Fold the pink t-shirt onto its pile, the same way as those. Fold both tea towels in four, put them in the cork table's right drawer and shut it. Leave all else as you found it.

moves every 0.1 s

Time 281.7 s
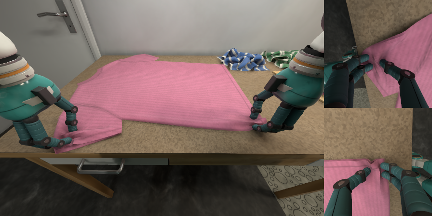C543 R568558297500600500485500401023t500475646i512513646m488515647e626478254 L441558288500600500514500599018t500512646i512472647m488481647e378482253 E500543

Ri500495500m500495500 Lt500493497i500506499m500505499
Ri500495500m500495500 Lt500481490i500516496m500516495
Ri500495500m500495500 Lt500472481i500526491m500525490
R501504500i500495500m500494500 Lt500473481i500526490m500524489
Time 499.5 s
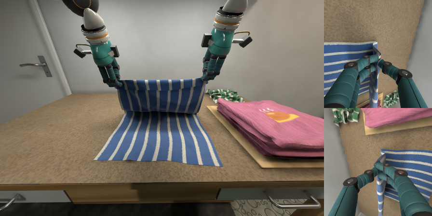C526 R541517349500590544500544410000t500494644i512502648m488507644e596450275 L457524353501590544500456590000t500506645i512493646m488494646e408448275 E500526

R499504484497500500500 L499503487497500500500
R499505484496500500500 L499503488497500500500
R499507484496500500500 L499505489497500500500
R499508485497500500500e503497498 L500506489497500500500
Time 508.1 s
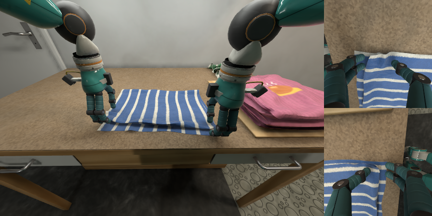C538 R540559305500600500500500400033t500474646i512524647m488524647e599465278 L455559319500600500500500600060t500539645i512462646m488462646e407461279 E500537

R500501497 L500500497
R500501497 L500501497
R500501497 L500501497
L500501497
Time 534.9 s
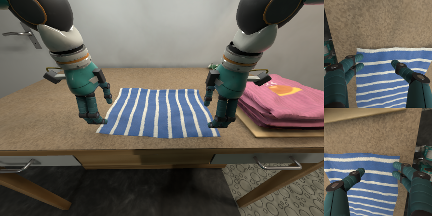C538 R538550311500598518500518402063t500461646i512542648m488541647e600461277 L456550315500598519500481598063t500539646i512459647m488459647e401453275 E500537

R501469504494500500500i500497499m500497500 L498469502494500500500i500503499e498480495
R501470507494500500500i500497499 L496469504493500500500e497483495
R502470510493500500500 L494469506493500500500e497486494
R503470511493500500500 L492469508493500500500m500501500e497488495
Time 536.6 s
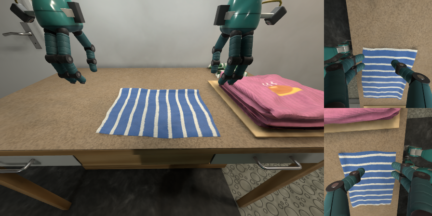C538 R540525320500600500500500400060t500461646i512539646m488538647e598450276 L450525320500600501500499600060t500539646i512461646m488462647e400441271 E500537

hold
B502501497
B507503486
B515506470
B523510455
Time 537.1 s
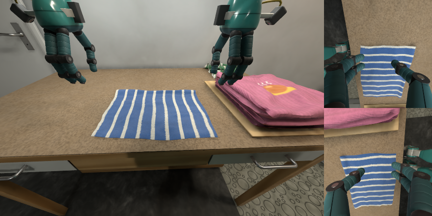C537 R540525321500600500500500400060t500461646i512539646m488538647e598450277 L450525320500600501500499600060t500539646i512461646m488462647e399441272 E500537

B530513444
B534514436
B535514433
B534513434
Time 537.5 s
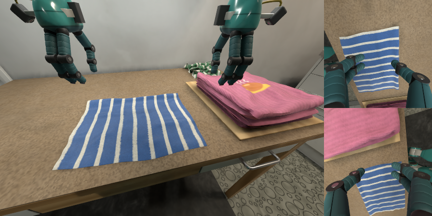C538 R540525320500600500500500400060t500461646i512539646m488538647e599450276 L450525320500600501500499600060t500539646i512461646m488462647e401441275 E500537

B531512440
B526511450
B519508463
B511504478
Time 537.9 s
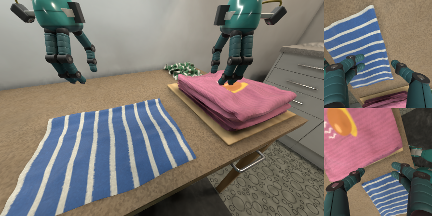C538 R540525320500600500500500400060t500461646i512539646m488538647e598449276 L450525320500600500500500600060t500539646i512461646m488462647e400441270 E500537

hold
hold
hold
hold
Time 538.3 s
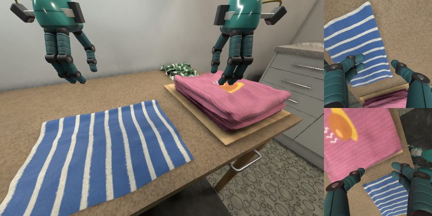C537 R540525321500600500500500400060t500461646i512539646m488538647e598450277 L450525320500600501500499600060t500539646i512461646m488462647e400441271 E500537

hold
hold
hold
hold
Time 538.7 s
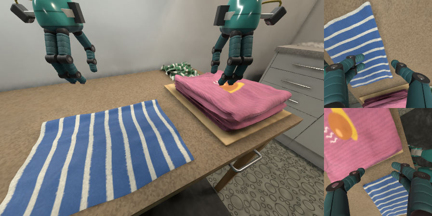C538 R540525320500600500500500400060t500461646i512539646m488538647e598450276 L450525320500600501500499600060t500539646i512461646m488462647e400441271 E500537

hold
hold
E505502
E526506
E556513
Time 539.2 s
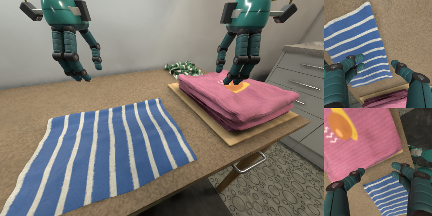C538 R543525319500600500497500400060t500461646i512539646m488538647e599449274 L453525322500600501503499600060t500539646i512461646m488462647e401441274 E502538

E582518
E589520
E574517
hold
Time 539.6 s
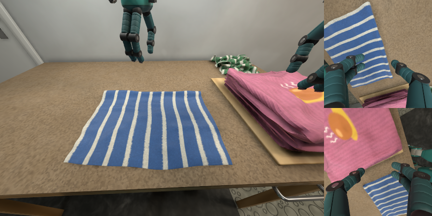C543 R574523298500600500461500408060t500461646i512539646m488538647e609448235 L491523334500600501540499592060t500539646i512461646m488462647e425439309 E523542

hold
hold
hold
hold
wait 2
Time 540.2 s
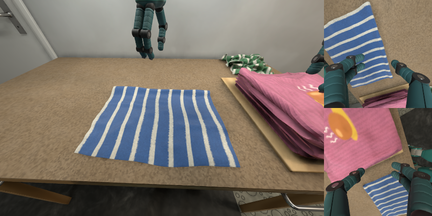C543 R577523295500600500457500410060t500461646i512539646m488538647e610447231 L495523335500600501544499590060t500539646i512461646m488462647e429439312 E526543

R481495499501504500500t500505500i500495500m500495500 L492495503501504500500t500495500i500505500m500505500
R462495497501509500500 L484495506501509500500
R454498497501510500500t500505500i500495500m500495500 L481498507500510500500t500495500i500505500m500505500
R455501497500510500500i500499500m500498500e483495519 L481501506500510500500i500501500m500501500
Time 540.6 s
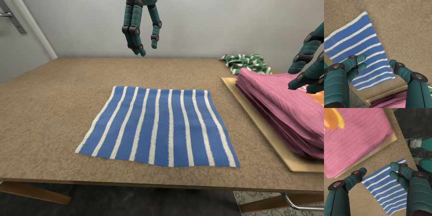C543 R561522294500600501446501416051t500466646i512534646m488534647e606446235 L489522337500600501554499584051t500535646i512466646m488466647e424439311 E526543

R456501497500511500500t500507498i500495499m500495499 L482501506500510500500t500493498i500505499m500505499
R457501496500511500500t500503499i500498500m500497499 L483501505500510500500t500497499i500502500m500503500
R456501496500510500500t500499500m500499500 L483501505500510500500t500501500m500501500
R456501496500510501500t500497501 L484501504500511500500t500503501
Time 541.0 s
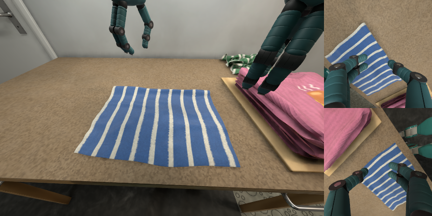C543 R542522292501600501433501425046t500468645i512532646m488531646e597445244 L481522339501600501567498574046t500532645i512468646m488469647e417440310 E526543

R456501496500510501500e475497518 L485502504500510501500
R457502496500510500500e472496518 L485502504500510501500
R458502497500510500500e471498518 L485502503500510500500
R457503496500510501500e471500517 L486503502500510500500
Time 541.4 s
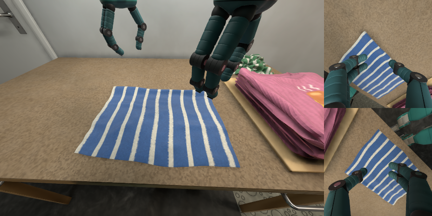C543 R523523291501600500423501437048t500467646i512532646m488532647e585444252 L474523341501600501578499563048t500533646i512468646m488468647e412440308 E526543

R457502496501511501500 L487502502500510500500
R458502496501511501500 L488501502500511500500
R458504496500512501500 L488504501500512501500
R458505496500513500500 L488506501500513501500
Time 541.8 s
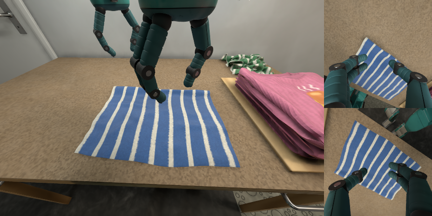C543 R504525289500600501413501452048t500467646i512532646m488532647e571445258 L469524341500600501588499548048t500533646i512468646m488468647e408441307 E526543

R458508496500513500500e463502511 L488508501500513500500
R458510495500513501500e463504509 L488510500500513500500
R459512495500513501500e463507508 L489512498500513500500
R459513496501513501500 L489513498500513500500
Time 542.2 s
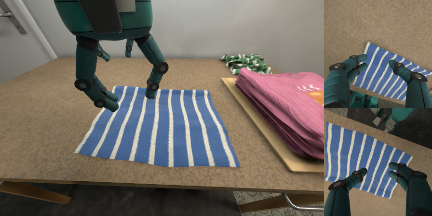C543 R486529287500600500405501470048t500467646i512532646m488532647e554446263 L464529341501600501595499530048t500533646i512468646m488468647e404443305 E526543

R459515496501513500500 L490515498500513501500
R459516496500513500500 L490516498500513500500
R459518495500513501500 L490517497500513500500
R460518495501513501500 L491518496500513500500
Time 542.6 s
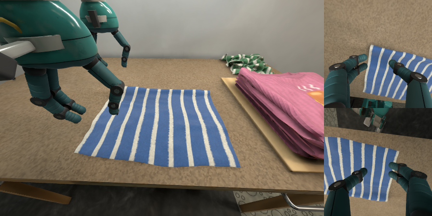C544 R467537285501600501401501490048t500467646i512532646m488532647e537453264 L460536340500600500600500510048t500533646i512468646m488468647e401446305 E526543

R460518495501513501500e459514494 L492519496501513500500e498504500
R463518495500512501500e461514492 L493518496501512500500
R478511497500507500500 L496510498500507500500
R493504499 L498504499
